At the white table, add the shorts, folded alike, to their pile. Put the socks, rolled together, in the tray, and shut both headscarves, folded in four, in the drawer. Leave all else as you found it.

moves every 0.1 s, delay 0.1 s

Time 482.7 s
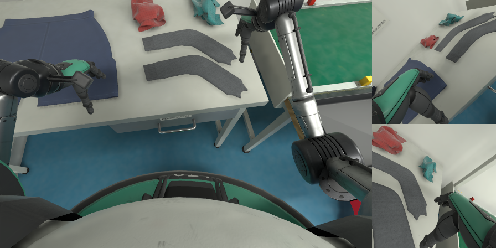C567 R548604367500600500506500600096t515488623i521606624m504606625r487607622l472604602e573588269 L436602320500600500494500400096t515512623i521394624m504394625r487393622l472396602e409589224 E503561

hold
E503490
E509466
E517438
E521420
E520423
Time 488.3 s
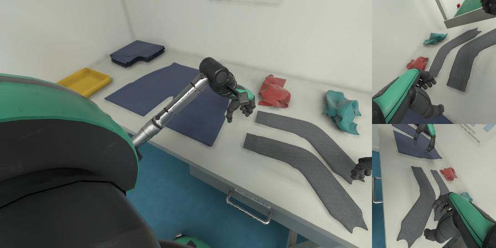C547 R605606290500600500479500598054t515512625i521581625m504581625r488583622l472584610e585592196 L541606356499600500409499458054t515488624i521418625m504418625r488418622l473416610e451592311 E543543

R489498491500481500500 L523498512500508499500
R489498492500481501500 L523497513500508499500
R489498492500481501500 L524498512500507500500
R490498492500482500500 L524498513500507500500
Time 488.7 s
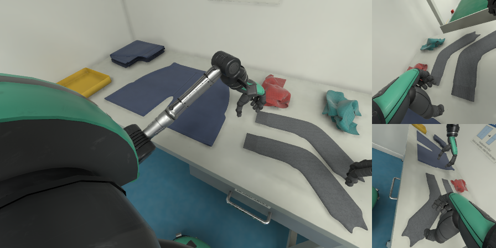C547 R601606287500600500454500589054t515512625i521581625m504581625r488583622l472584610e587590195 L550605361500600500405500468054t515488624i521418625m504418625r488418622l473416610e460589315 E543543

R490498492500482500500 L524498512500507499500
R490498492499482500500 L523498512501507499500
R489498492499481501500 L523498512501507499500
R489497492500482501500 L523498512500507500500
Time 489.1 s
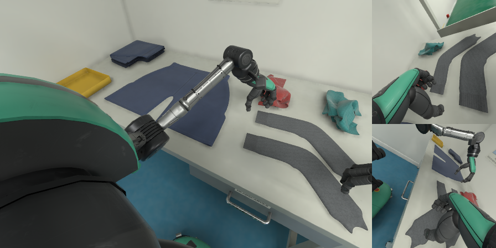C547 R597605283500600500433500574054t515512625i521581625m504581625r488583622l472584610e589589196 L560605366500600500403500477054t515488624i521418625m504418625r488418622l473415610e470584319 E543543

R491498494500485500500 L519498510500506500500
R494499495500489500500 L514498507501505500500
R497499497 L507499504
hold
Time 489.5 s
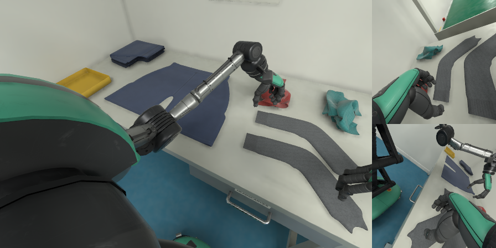C547 R593604281500600500420500560054t515512625i521581625m504581625r488583622l472584610e590588197 L567604370499600500401499485054t515488624i521418625m504418625r488418622l473415610e478579322 E543543

R500499500500500500500
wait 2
L500499500
R499499500e499504502
Re499506503
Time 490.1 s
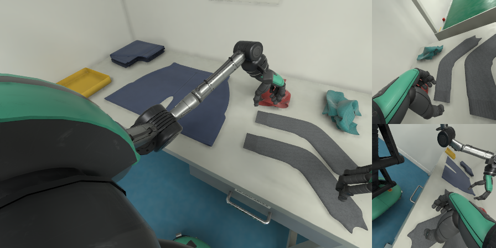C547 R593604281500600500420500560054t515512625i521581625m504581625r488583622l472584610e590587197 L567604370500600500401500485054t515488624i521418625m504418625r488418622l473415610e479579322 E543543

Re501507503 Le502507502
Re504508503 L500498500e502509503
Re505510504 Le502511504
Re505512505 L500498500e502512505
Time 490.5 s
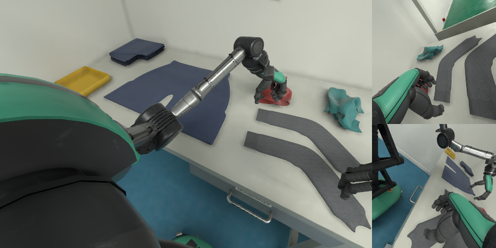C547 R592601280500600500420500560054t515512625i521581625m504581625r488583622l472584610e590587198 L566602370500600500401500485054t515488624i521418625m504418625r488418622l473415610e479578322 E543543

R501498500e506513506 Le502513506
R500498500e507515507 Le503515507
Re508517509 L499499500e503518508
Re509518510 Le504518509
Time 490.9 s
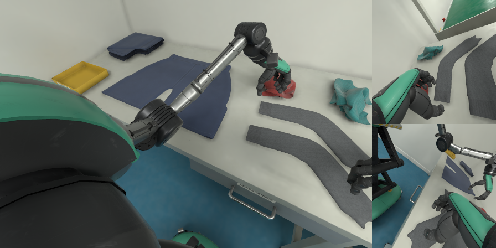C548 R591595279500600500420500560054t515512625i521581625m504581625r488583622l472584610e590586198 L564595368500600500401500485054t515488624i521418625m504418625r488418622l473416610e477577322 E543543

Re510519511 Le505519510
Re510520512 Le506519510
R500498499e510520513 Le506520510
Re511519514 Le507519511
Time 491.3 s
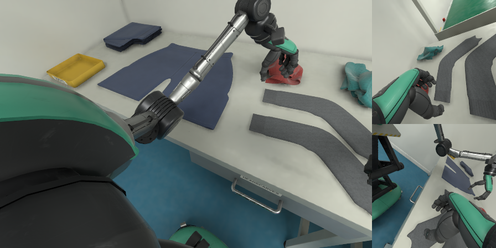C550 R587584276500600500420500559054t515512625i521581625m504581625r488583622l472584610e591584199 L561584365500600500401500485054t515488624i521418625m504418625r488418622l473415610e476575323 E543543

Re511519515 L499499499e507519511
Re511519516 Le508519511
R500499500e512518516 Le508519511
Re515515514 Le509518512
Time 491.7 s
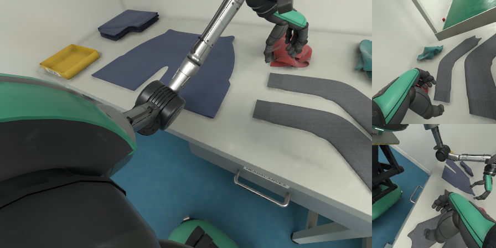C552 R584573272500600500419500559054t515512625i521581625m504581625r488583622l472584610e592580201 L557573361500600500401500484054t515488624i521418625m504418625r488418622l473415610e475571323 E543543

Re518513511 Le510518512
R500500500e519511510 Le511518512
Re519511510 L500500500e511518512
Re518511511 Le511517513
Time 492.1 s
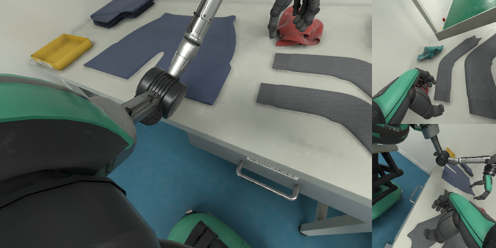C553 R580561268500600500419500558054t515512625i521581625m504581625r488583622l472584610e595574202 L552561357500600500401500484054t515488624i521418625m504418625r488418622l473415610e474567323 E543543

Re518511513 L499500500e511517513
R500500500e516510512 Le511516512
Re514508510 Le510513510
R500500499e511506508 L500499499e509510508
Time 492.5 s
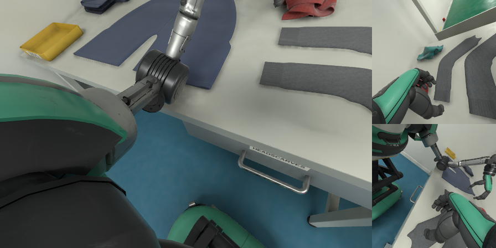C555 R575549265500600500418500557054t515512625i521581625m504581625r488583622l472584610e599566203 L547549353500600500402500483054t515488624i521418625m504418625r488418622l473416610e474561323 E543543

Re508505506 Le506508506
R500501500e506504505 L500501500e505507505
Re505502503 L500502500e503505503
R500502500 Le502504502
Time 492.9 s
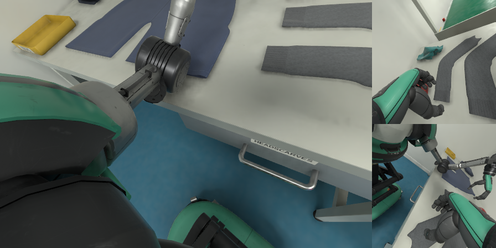C556 R573541262500600501418500557054t515512625i521581625m504581625r488583622l472584610e600561204 L544541351500600500402500482054t515488624i521418625m504418625r488418622l473415610e474557324 E543543

L500502500
hold
hold
hold
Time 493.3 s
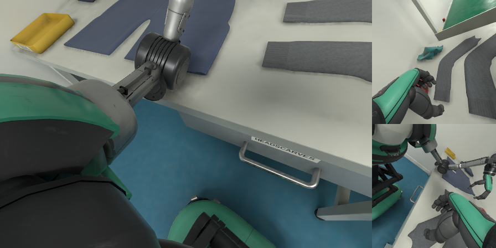C556 R573540262500600501418500557054t515512625i521581625m504581625r488583622l472584610e601560205 L543540351500600501402500482054t515488624i521418625m504418625r488418622l473415610e474556324 E543543

Le488496506
Le475488512
Le467480515
Le467476513
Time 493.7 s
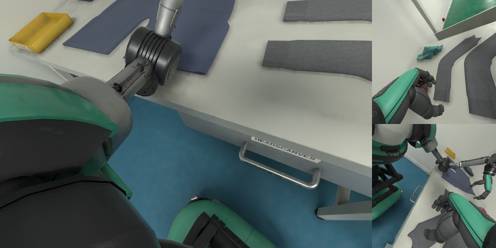C557 R573540262500600500418500557054t515512625i521581625m504581625r488583622l472584610e601560204 L543540350500600500402500482054t515488624i521418625m504418625r488418622l473415610e470554326 E543543

Le468475511
R500500500 Le470473509
L500501500e472473507
Le475472505
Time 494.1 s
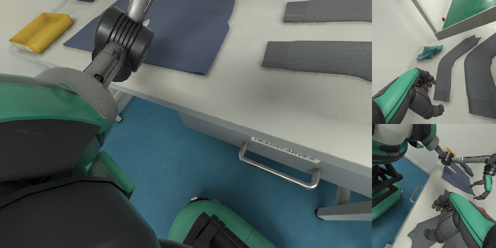C557 R573540262500600500418500557054t515512625i521581625m504581625r488583622l472584610e601560204 L543540350500600500402500482054t515488624i521418625m504418625r488418622l473415610e457544331 E543543

Le478472504
Le480471502
L500501499e482472500
L500500500500500500500e485473499
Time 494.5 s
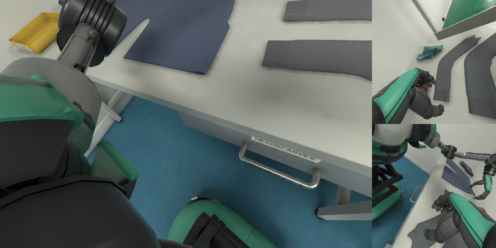C557 R573540262500600500418500557054t515512625i521581625m504581625r488583622l472584610e601560204 L543540350500600500402500482054t515488624i521418625m504418625r488418622l473415610e448532332 E543543

Le491482499
hold
hold
hold
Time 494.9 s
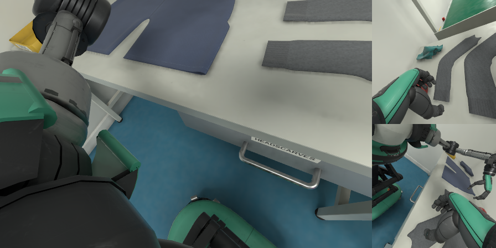C557 R573540262500600500418500557054t515512625i521581625m504581625r488583622l472584610e601559204 L543540350500600500402500481054t515488624i521418625m504418625r488418622l473415610e444525332 E543543

hold
Re502497497
Re509487485
Re516477473
R500500499500500500500e518470467 L500500499
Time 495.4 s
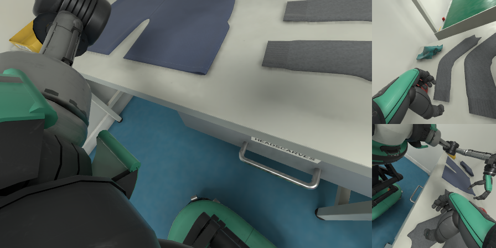C557 R572540262500600500418500557055t515512625i521581625m504581625r488583622l472584610e602558202 L543540350500600500402500481054t515488624i521418625m504418625r488418622l473415610e444525332 E543543

Re515468468
Re512467470
Re508467474
Re506469476
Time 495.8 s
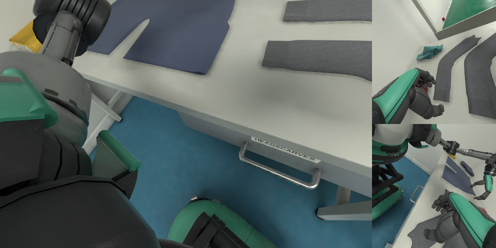C557 R572540262500600500417500556055t515512625i521581625m504581625r488583622l472584610e608545190 L543540350500600500402500481054t515488624i521418625m504418625r488418622l473415610e444525332 E543543

Re504469478
Re502471481
Re500473485
Re500481488
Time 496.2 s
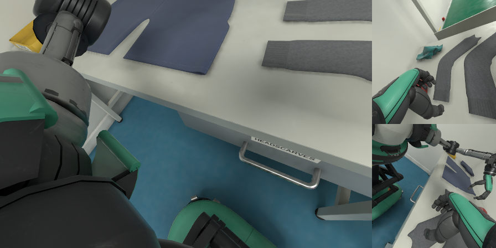C557 R572540262500600500417500556055t515512625i521581625m504581625r488583622l472584610e610533181 L543540350500600500402500481054t515488624i521418625m504418625r488418622l473415610e444525332 E543543

R500500499
hold
hold
hold
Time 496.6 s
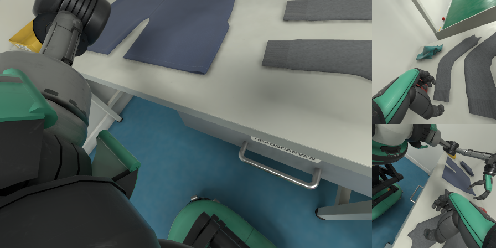C557 R572540262500600500417500556055t515512625i521581625m504581625r488583622l472584610e610528178 L543540350500600500402500481054t515488624i521418625m504418625r488418622l473415610e444525332 E543543

hold
R500500500 B501505500
B503514500
B505525500
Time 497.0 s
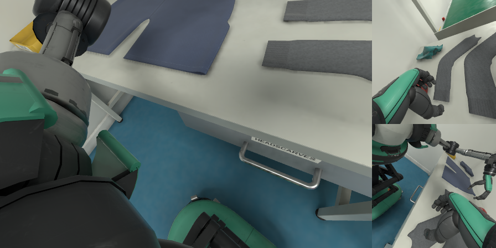C556 R572540262500600501417499556055t515512625i521581625m504581625r488583622l472584610e610528178 L543540350500600500402500482054t515488624i521418625m504418625r488418622l473415610e444525332 E543543

B507536500
B509546500
B512555500
B513561500
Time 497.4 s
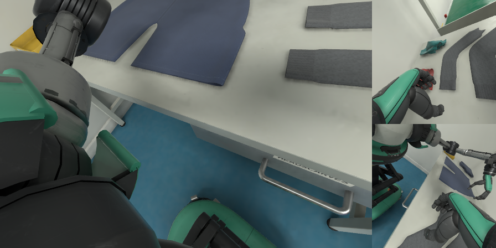C556 R572540262500600501417500556055t515512625i521581625m504581625r488583622l472584610e611528176 L543540350500600500402500482054t515488624i521418625m504418625r488418622l473415610e446525330 E543543

B514566501
B514570501
B514571501
B514571500
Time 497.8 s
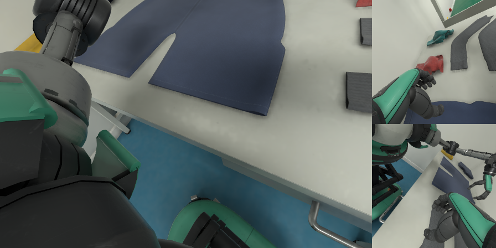C557 R572540262500600500417500556055t515512625i521581625m504581625r488583622l472584610e612528175 L543540350500600500402500481054t515488624i521418625m504418625r488418622l473415610e446525329 E543543

B514568500
B514565500
B512558500
B510551500
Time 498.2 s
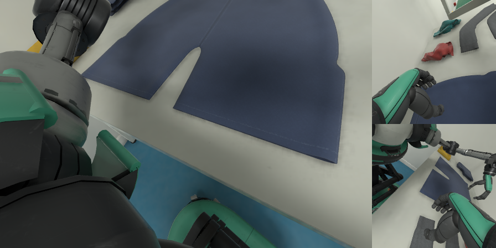C557 R572540262500600500417500556055t515512625i521581625m504581625r488583622l472584610e612528175 L543540350500600500402500481054t515488624i521418625m504418625r488418622l473415610e446525329 E543543

B508542500
B507532500
B505521500
hold
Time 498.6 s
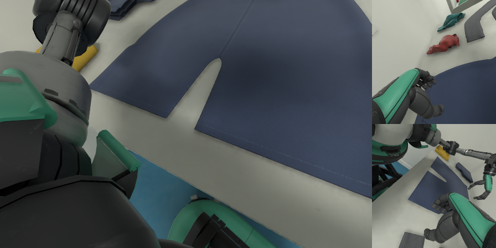C557 R572540262500600500417500556055t515512625i521581625m504581625r488583622l472584610e611528177 L543540350500600500402500481054t515488624i521418625m504418625r488418622l473415610e445525330 E543543

hold
hold
hold
hold
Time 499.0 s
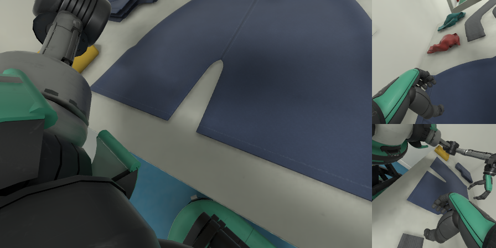C556 R572540262500600501417500556055t515512625i521581625m504581625r488583622l472584610e610528179 L543540350500600500402500482054t515488624i521418625m504418625r488418622l473415610e444525332 E543543

hold
hold
hold
E499499
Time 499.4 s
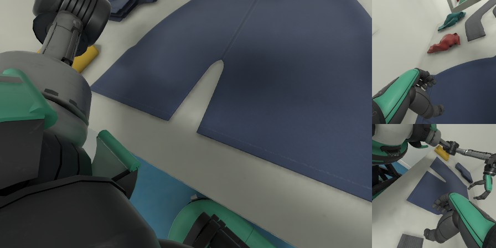C557 R572540262500600500417500556055t515512625i521581625m504581625r488583622l472584610e610528178 L543540350500600500402500481054t515488624i521418625m504418625r488418622l473415610e444525332 E543543

E484490
E455474
E419454
E391438
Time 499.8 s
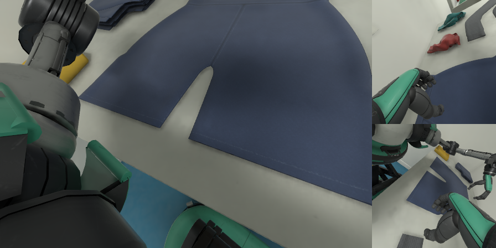C556 R569540267500600500413500549055t515512625i521581625m504581625r488583622l472584610e614528187 L533540353500600500404500473054t515488624i521418625m504418625r488418622l473415610e436525326 E538540

E380432
E391438
E421455
hold
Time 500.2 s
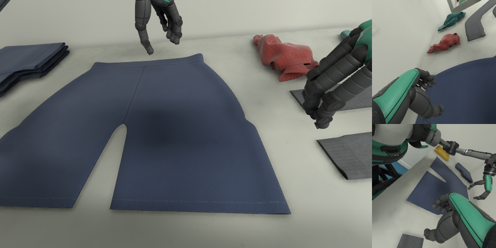C547 R547543288500600500400500508055t515512625i521581625m504581625r488583622l472584610e621531234 L477543350500600500424500435054t515488624i521418625m504418625r488418622l473415610e401528285 E512525

hold
hold
hold
hold
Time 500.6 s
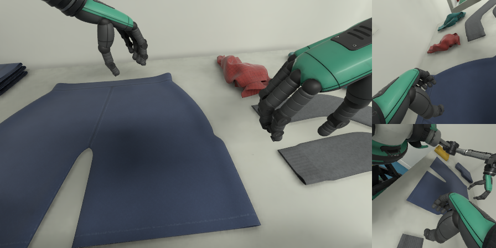C544 R540544292500600500400500498055t515512625i521581625m504581625r488583622l472584610e620532245 L465544347500600500431500428054t515488624i521418625m504418625r488418622l473415610e395529274 E506522

hold
R499500499 L501500501
R496504495 L503503508500501500500
R491508491 L507508517500503500500
R485514486 L512513528500504500500
R480518481 L516517536500505500500
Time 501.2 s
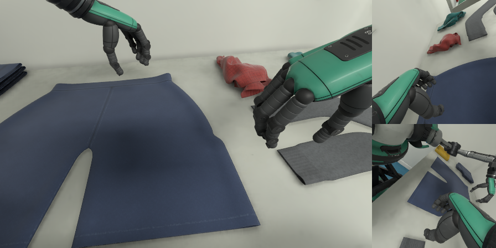C544 R538546290500600500400500498055t515512625i521581625m504581625r488583622l472584610e620532245 L467546351500600500429500430054t515488624i521418625m504418625r488418622l473415610e398529276 E506522

R477520479 L518519540500506500500
R477520478 L518519541501507500500
R477520478 L518518542501506500500
R478521479 L518518541501506500500
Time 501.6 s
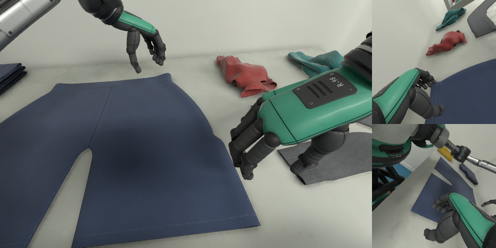C544 R529554281500600500400500498055t515512625i521581625m504581625r488583622l472584610e620534245 L474553367500600499423500436054t515488624i521418625m504418625r488418622l473415610e411531285 E506522

R482524483 L517522536501505500500
R488527488 L513525529501504500500
R494525493e501505496 L507526518501503500500
R498520497 L503523507
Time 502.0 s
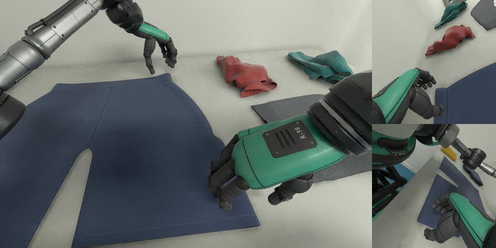C544 R522564275500600500400500498055t515512625i521581625m504581625r488583622l472584610e619538245 L479563380500600499419499441054t515488624i521418625m504418625r488418622l473415610e429531292 E506522

R500511500 L500515501
R500504500
hold
hold
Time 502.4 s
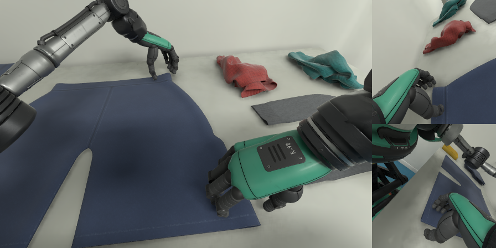C544 R522568275500600500400500498055t515512625i521581625m504581625r488583622l472584610e620539244 L480568381500600500419500442054t515488624i521418625m504418625r488418622l473415610e431534292 E506522

hold
R500501500 L500501500
R500502500 L500502500
R500503499 L500503500
R500504499 L500504499
R500505500 L500504499
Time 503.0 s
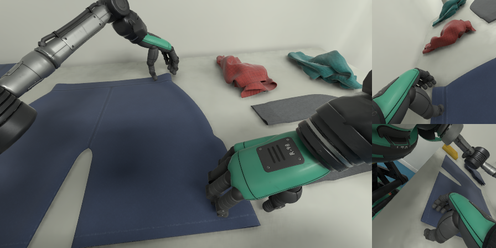C544 R522569275500600500400500498055t515512625i521581625m504581625r488583622l472584610e620539244 L480569381500600500419500442054t515488624i521418625m504418625r488418622l473415610e431534292 E506522

R500505500 L500504500
R500504500 L500503500e498498500
R501505500i500501500m500501500 L500503500
hold
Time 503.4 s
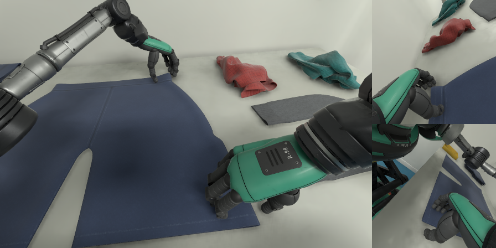C544 R522570275499600501400499498054t515512625i521581625m504581625r488583622l472584610e620539243 L480571381500600500419500442055t515488624i521418625m504418625r488418622l473415610e430535292 E506522

hold
Rm500501501
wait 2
R500503500t500505500i500495500m500496501r500495500l500497500 L500501500t500495500i500505500m500505500r500505500l499504500
L500502500
Ri500495500m500495500r500495500l500497500 Lt500495500i500505500m500505500r500505500
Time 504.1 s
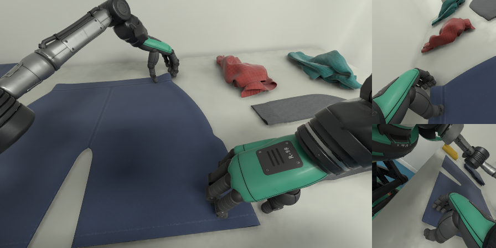C544 R522570275499600501400499498053t515512624i521581625m504581625r488582622l472583610e620540243 L480571381500600500419500442053t515487624i521419625m504419625r488419622l473417610e430534292 E506522

Rt500504500i500495500m500495500r500495500l500497500 Lt500495500i500505500m500505500r500505500l500503500
Rt500504500i500495500m500495500r500495500l500497500 Li500505500m500505500r500505500l500504500
Rt500504500r500495500l500497500 Lt500495500i500505500m500505500r500505500
Rt500504500i500495500m500495500r500495500l500497500 Li500505500m500505500r500505500l500504500
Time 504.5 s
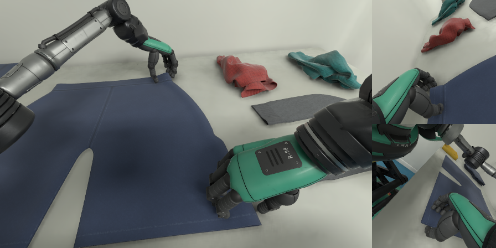C544 R522570275499600501400499498043t515518625i521577625m504576625r488575622l472579610e620540243 L480571381499600500419500442044t515485625i521426625m504426625r488425622l472422610e430534292 E506522

Rt500504500r500495500l500497500 Lt500494500i500505500m500505500r500505500l500504500
Rt500504500i500495500m500495500r500495500l500497500 Li500505500m500505500r500505500l500504500
Rt500505500i500495500m500495500r500495500l500497500 Lt500493500i500505500m500505500r500505500l500504500
Rt500505500r500495500l500496500 Li500505500m500505500r500505500l500505500
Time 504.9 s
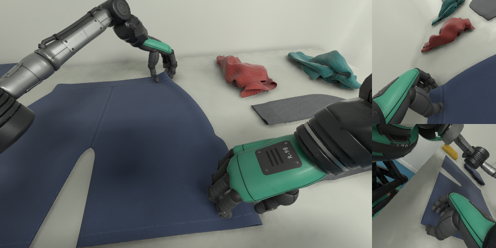C544 R522570275499600501400499498036t515522625i521573625m504573625r488568622l472575610e620540243 L480571381499600500419500441036t515483625i521432625m504432625r488432622l472426610e430534292 E506522

Rt500505500i500495500m500495500r500495500l500496500 Lt499492499i500506500m500505500r500505500l500505500
Rt500505500i500495500m500495500r500495500l500496500 Lt499492499i500506500m500505500r500505500l500506500
Rt500505500m500495500r500495500l500495500 Lt499492500i500506500m500505500r500505500l500506500
Rt500505500i500495500m500495500r500495500l500495500 Lt499493500i500506500m500505500r500505500l500506500
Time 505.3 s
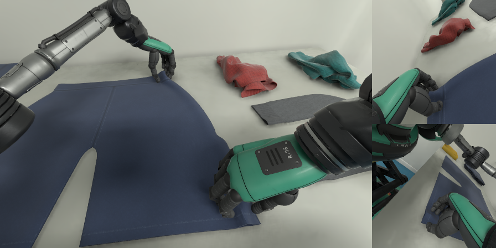C544 R522570275499600501400499498026t515528625i521569625m504569625r488562622l472570610e620540243 L480571381499600500419500442025t516479625i521439626m504438626r488438622l472433610e430534292 E506522

Rt500505500i500495500m500495500r500494500l500494500 Lt499493500i500506500m500506500r500505500l500506500
Rt500505500i500495500m500495500r500494500l500494500 Lt499491499i500507500m500506500r500505500l500506500
Rt500505500i501494500m500495500r500494500l500494500 Lt499490499i500507499m500506499r500505500l500506500
Rt500506500i501494500m500495500r500494500l501494500 Lt499490499i500508498m500506499r500506500l500506500
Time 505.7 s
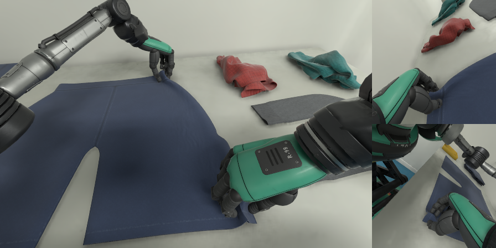C544 R522570275499600501400499498016t515533625i520565626m504564625r488555622l472563610e620540243 L480571381500600500419500441014t516474625i521445626m504445626r488444622l472440610e430534292 E506522

Rt500506500i500494500m500494500r500494500l501493500 Lt499491499m500505500r500506500l500506500
R502504500499500499500t500506500i500499500m500494500r500495499l500494499 Lt499497499m500505500r500506500l500506499
Rt500508499m501494499l500494499 Lt499490497m500501499l501505499
Rt500509499m501498499l500494500 Lt501477493i498511496m500504497
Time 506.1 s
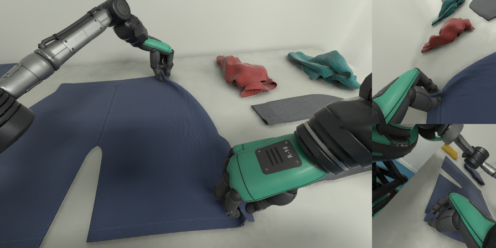C544 R522570275499600501400499498008t515537626i521561626m503560626r487549622l472555610e620539244 L480571381500600500419500442004t516470625i521450626m504451626r487451622l472448610e430534293 E506522

Rt501509497i500495499m501497499r500505500l500501500 Lt503466487i498517493m501507496
Rt502521491i500488496m500493497 Lt503464484i498519491m501508495
Rt504531484i499482493m500490496r500504500 Li499520491m501509495
Rt505532483i499481493m500490496 Lt504465484
